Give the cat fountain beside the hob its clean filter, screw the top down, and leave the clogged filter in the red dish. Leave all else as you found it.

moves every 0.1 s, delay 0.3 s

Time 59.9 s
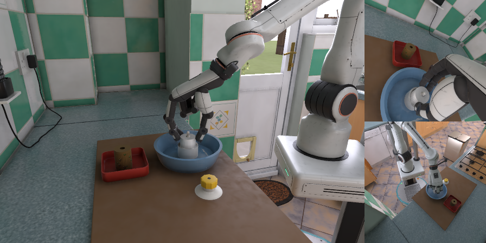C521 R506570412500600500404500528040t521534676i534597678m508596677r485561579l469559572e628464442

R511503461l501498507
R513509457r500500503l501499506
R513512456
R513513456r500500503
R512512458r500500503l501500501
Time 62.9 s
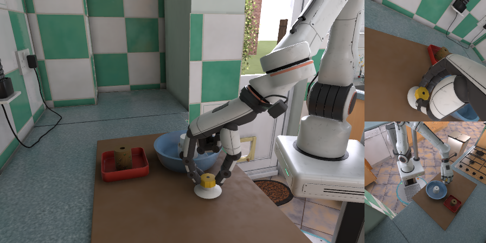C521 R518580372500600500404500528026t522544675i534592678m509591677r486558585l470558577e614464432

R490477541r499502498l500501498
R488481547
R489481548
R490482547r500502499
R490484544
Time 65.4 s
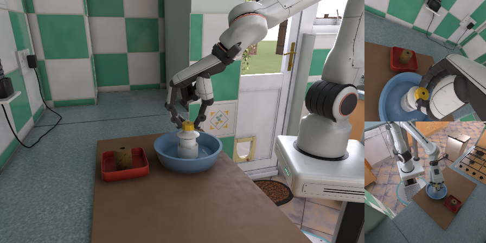C521 R507562411499600500404499528026t522544675i534592677m508591677r486561580l469560572e631464444

R500502501500518499500
R500503501500530499500
R499503501500541499500
R499503501500547499500
R499503502500549499500
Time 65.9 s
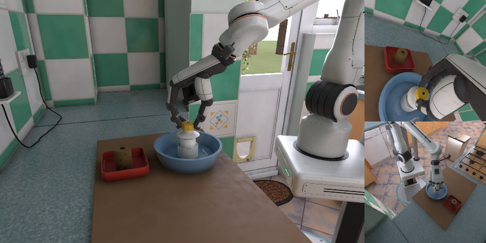C521 R507562411499600500411500546026t522544675i534592677m509591677r486561580l469560572e629464443

R499503502500549499500
R499503502500549498500
R499503503500549498500t504531489i497484495m500487495
R499503503500550498500
R500503503500549499500
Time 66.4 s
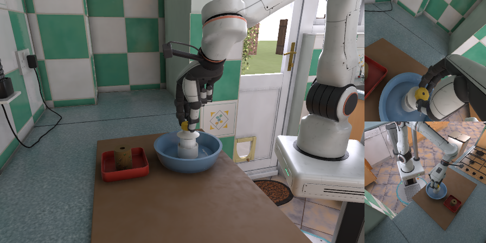C521 R506562411498600500479500598026t521543676i534591677m508590677r486561580l469560572e607465431

R500503503500550499500
R500503503499548499500
R500502503499549499500
R501502504499549499500
R501502504499548499500t505524493i498489497m500491497
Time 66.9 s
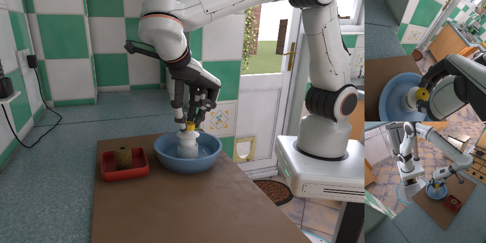C521 R506562411499600501567500574026t520542676i533590677m509590676r486561580l469560572e583474422

R501502503499537500500t502508498i499496499m500497499
R501502503499523500500t501499500i500501500m500501500
R501502503499504500500t501499500i500501500m500501500
R501501502500487500500t501499500i500502500m500502500
R502500501500469500500t501498500i500502500m500502500
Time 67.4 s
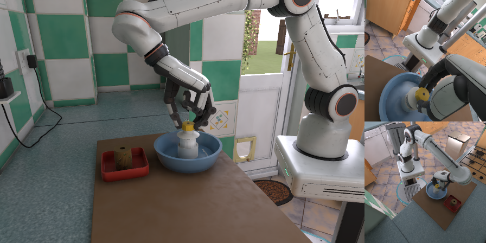C521 R506562411500600501600500505028t519542676i533591677m509591677r486561580l469560572e572479427

R502500501500456500500t501495500i500506500m500505500r500499502l500499502
R502499501500452501500t501494500i500505500m500506500r500500505l500500504
R501498501501450501500t501496501m500504501r500497508l500498505
R501498501501450501500t501499501i500501501r500499504l501497508
R501499500501449500500r500496506
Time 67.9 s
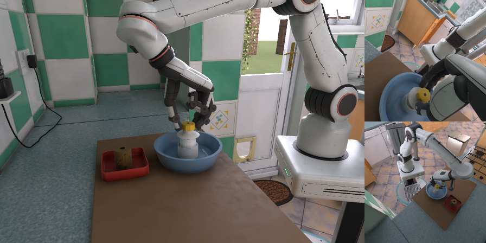C521 R506563412500600499586500551038t520536676i533596677m509596677r486561581l469559574e574478424

R502498500501450501500r500497505l501498504
R502497500501451501500l501500502
R501497500500451501500r500500503l501500502
R501498500500450501500r500501502
R502498500500450502500
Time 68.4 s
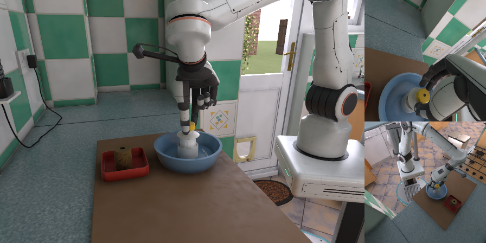C521 R506563412501600500509500600043t521534677i533598678m509599678r486556591l469555583e593469424

R502498500500450502500r500501501
R502498501499452501500i500501500
R501498501499454501500
R501497501499461502500
R501497501499468502500t500503500i500496500m500498500
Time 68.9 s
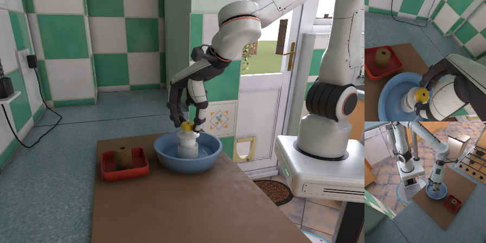C521 R506563411501600501425500566043t521534677i533598678m509599678r486557594l470556584e617464437

R501498501499473502500t500506500i500494500m500492500
R500498502499477501500i500494500m500495500
R500498502499480501500t500505500i500494500m500495500
R500498501498483501500t500504500i500498500m500496500
R500498501499490501500t500506498i500496498m500497499r500500499
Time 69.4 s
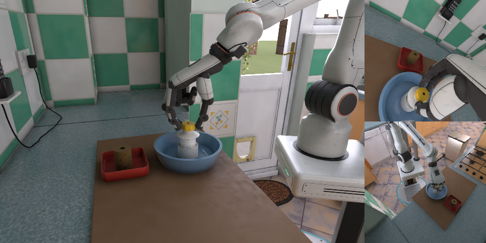C521 R506562411501600501400501506034t521538677i533594678m509594678r486557594l470556584e632464443

Rt501519494i499489496m500492496r500500496l500500497
Rt502527491i498485496m500489495l501500496
Rt501524492i498487496m500491496r500500496l501501496
R500498501499501500500t502531489i497484495m499488495r500500496l501501496
R500499501499508500500t503533488i497483494m499487494r500500496
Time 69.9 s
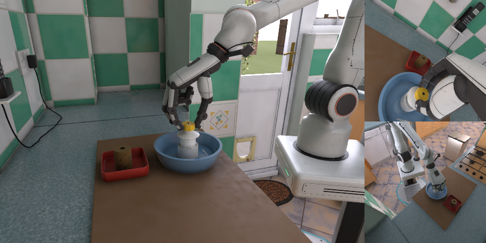C521 R506562412500600501401500486027t522542676i534591678m509590677r486557591l470556583e634465442

R500500501500515500500t502530490i498485495m500488495r500501496l500501497
R500500501500519500500r500501496l500501497
R500500501500523500500
R500501501501527500500t504529490r499501496l500501497
R500501501501530500500t504527491i497486496m499489496l500501497
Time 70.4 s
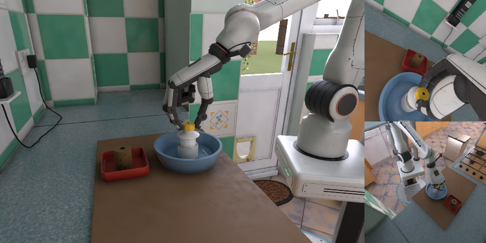C521 R506562411500600499400500501026t521542676i534591678m509590677r486557585l470557577e634465443

R500501501500537499500i497487496r499502498
R499501501500546499500m499490496r500502499
R499501501501550499500t503526492r500502499
R500501502501551498500r500502499
R500501502501553498500
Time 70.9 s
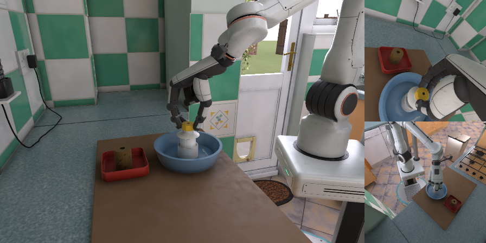C521 R506562411499600498418500558027t521542676i534591678m509589677r486559580l469559573e626464442

R500501502501553498500
R500501503500554498500
R500501503500553498500
R501501503500552498500
R501502503499553498500t506526492i498489497m500492497
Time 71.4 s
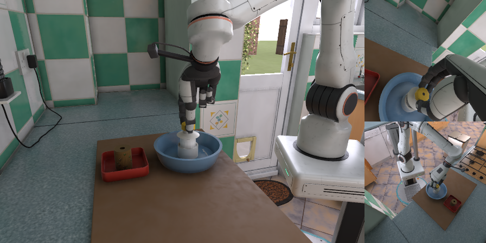C521 R506562411498600500504500600027t520541676i534590678m508589677r486561580l469559573e600467427

R501502503499553499500
R501501503499552499500
R502501503499553499500
R502501503499550499500t505522493i499490497m500493497
R502500503499540499500t502510498i499496499m500497499
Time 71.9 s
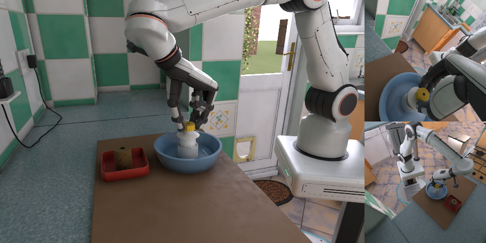C521 R506562411499600501586501551027t519541676i533590678m508589677r486561580l469559573e578476423

R502499503498526499500t501500500i500501500m500501500
R502499503498507500500t501499500
R502499502499490500500t502499500i500502500m500501500
R502500501499472500500t502498500i500503500m500501500
R501500501499457500500t502497500i500505500m500504500r500500501l500500501
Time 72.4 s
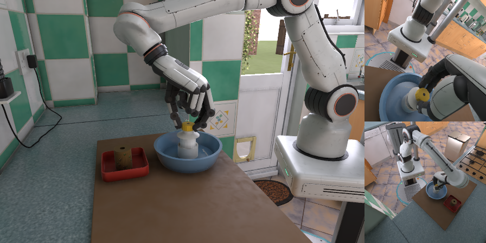C521 R506562411501600501599500483030t517540676i534591678m508591677r486561580l469559573e572479430

R501500500500450500500t502495500i500506500m500507500r500498506l501497504
R502499499501447501500m501505500r500498505l501497508
R502499500501447501500t501499500r500498509l500499505
R502499500501447500500l500500503
R501499500501446500500r500499506l501500502
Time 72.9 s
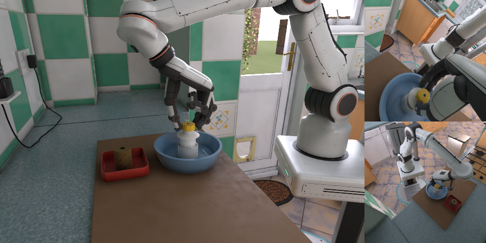C521 R506562412500600499587500549041t521534676i534597678m508597677r486559584l469557576e574478424

R501499500501446501500l501500502
R502499500501446501500r500499502l500500502
R502498500500447501500r500500502l500500503
R502498500500448501500
R502499500500449501500
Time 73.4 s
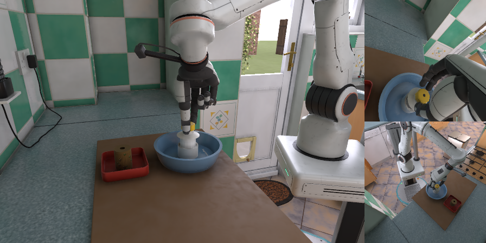C521 R506563412500600500504500600042t521534676i534598678m509598677r486557592l470556581e594469425

R502499500500449501500l501499501
R502499501499450501500
R502498501499457501500
R501498501498465502500
R501498501498471502500t500505500i500495500m500496500
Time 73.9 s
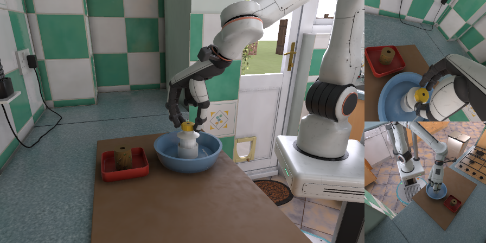C521 R506563411501600501419500558042t521534676i534598678m509598677r486557594l470555584e620464439

R501499501499475501500t500510500i500491500m500491500
R500499501499478501500t501508498i500497499m500497499r500500498l500500499
R500499502499481501500t500499500i500501500m500500501r500500499l500501500
R500498502499486501500t500509498i499494499m500496499r500500499l500501499
R500498501499493501500t501523494i498486497m499489497r500500496l500501497
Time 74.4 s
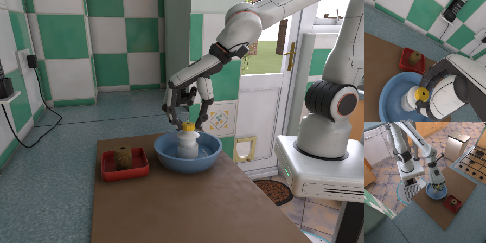C521 R506562411501600501400501501031t521541677i534593678m509592677r486557594l470555585e633464443

Rt503536487i498481494m499484493l501500496
Rr500500496l501501496
R500499500499501500500i497481494m499485494r500500496l501501497
Rt503534488r500500496l501501497
Rr499501496l500501497
